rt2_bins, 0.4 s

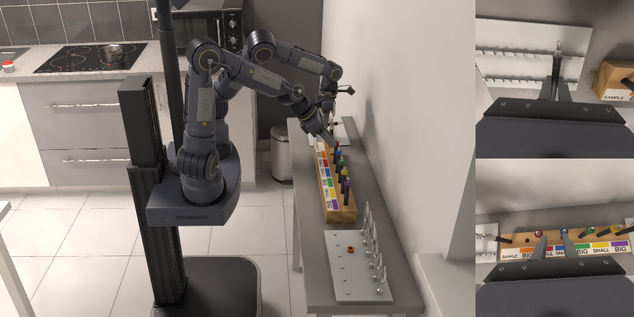R 496 -79 162, 61 0 -79, 1 -100 0, 31. L 515 230 65, -6 -2 -100, -1 -100 2, 12. Base. Camera 288 -1411 916, -7 85 -52, 100 5 -5

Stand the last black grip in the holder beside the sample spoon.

0 116 52 115 128 128 108 183 108 94 143 122 71 122 255 128 128 128
